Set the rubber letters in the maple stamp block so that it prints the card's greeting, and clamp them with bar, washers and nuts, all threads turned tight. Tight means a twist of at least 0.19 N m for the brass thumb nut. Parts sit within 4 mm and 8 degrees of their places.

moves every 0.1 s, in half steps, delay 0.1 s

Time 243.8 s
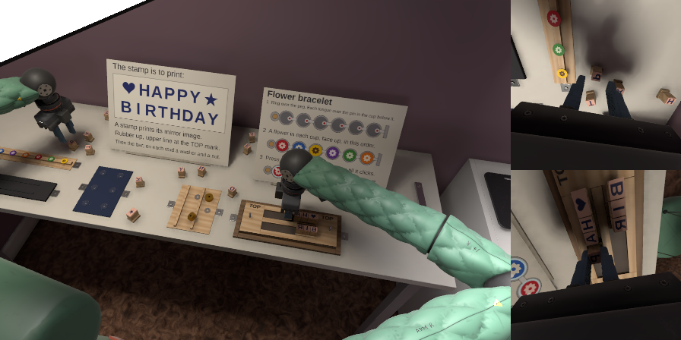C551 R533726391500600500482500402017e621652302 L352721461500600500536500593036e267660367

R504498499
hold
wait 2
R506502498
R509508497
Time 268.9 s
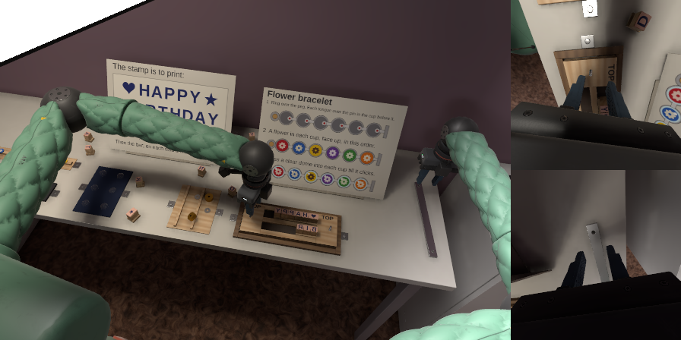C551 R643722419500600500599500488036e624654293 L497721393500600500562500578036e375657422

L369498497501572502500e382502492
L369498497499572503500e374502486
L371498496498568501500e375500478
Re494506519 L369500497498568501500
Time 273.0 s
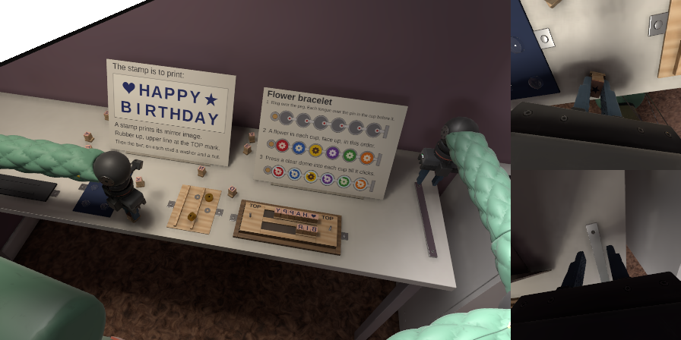C551 R643722419500600500599500488036e624654293 L418731392499600500584501445017e293663394

L499446498e503472503
L503432497500498500500e511468507
L519444499500488500500e526474518
L540462500500476500500
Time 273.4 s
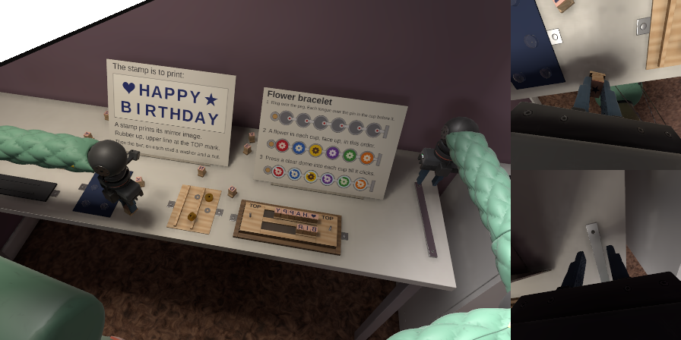C551 R643722418500600501599500488036e624654293 L420719392500600500586501448017e295656395

L568482501500462500500
L594490502500448500500
L611498502500436500500
L621500500501430497500e635500566
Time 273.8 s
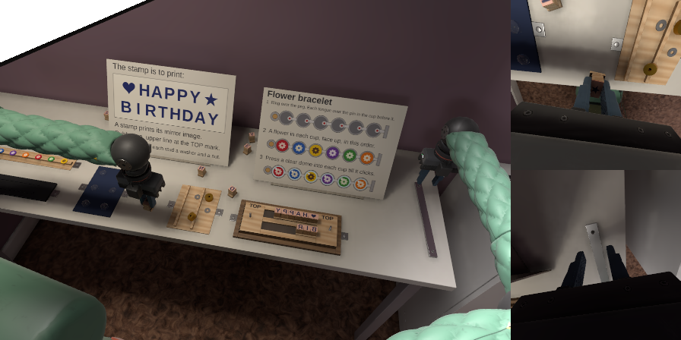C551 R643722419500600500599500488036e624655293 L440717393499600500599501483017e315655408

L621498500501430497500e631500556
L623498500501428497500e639502549
L621500500501428497500e631504539
L622498502501428497500e631502531
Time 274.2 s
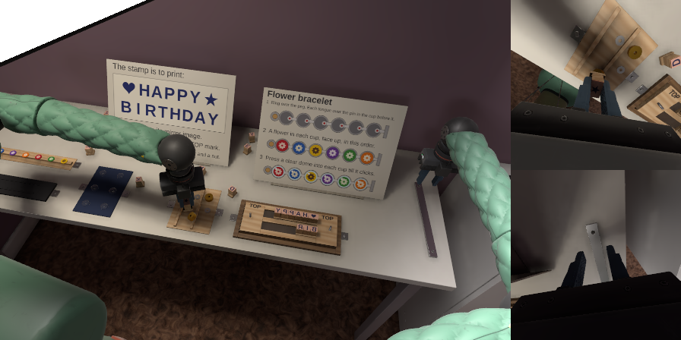C551 R643722419500600501599500488036e624654293 L467717393499600500593501536017e344653418

L622498502502428499500
L622494502502428499500
L624498502501428497500
L622498502501428497500
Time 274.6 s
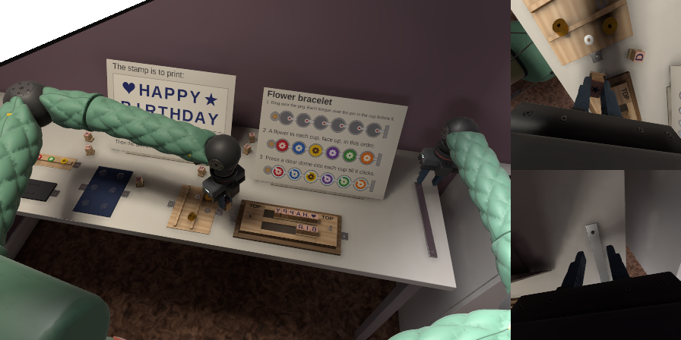C551 R643722419500600500599500488036e624654293 L497717393499600500556500583017e372653422

L611498502501434497500
L596498501501444497500
L571502502501458497500e576504493
L546508503501472497500
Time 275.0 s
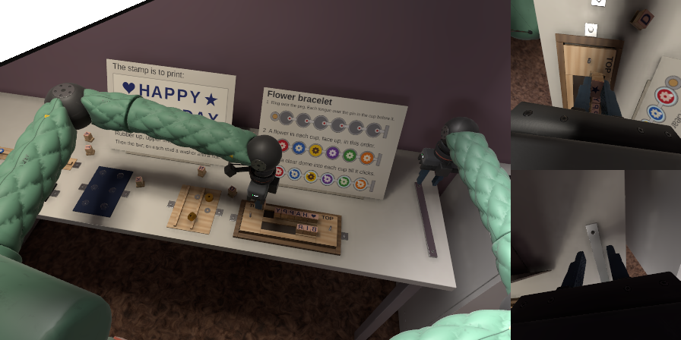C551 R643722419500600500599500488036e624654293 L515718394500600500524500597017e392653421

L520522501500486500500
L502536499500496500500
L498532501
L497522499
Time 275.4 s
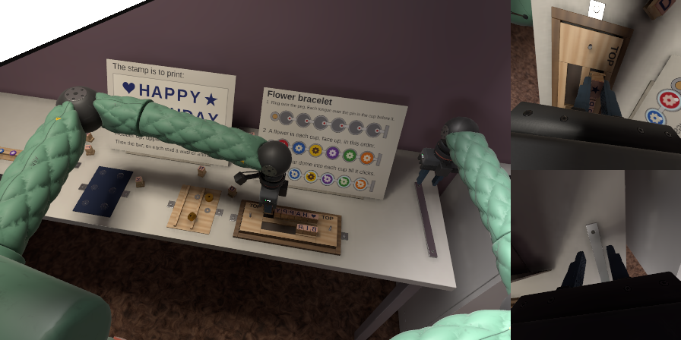C551 R643722419500600500599500488036e624654293 L518724394500600500518500598017e395657421

L497510499
hold
hold
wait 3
L497496499
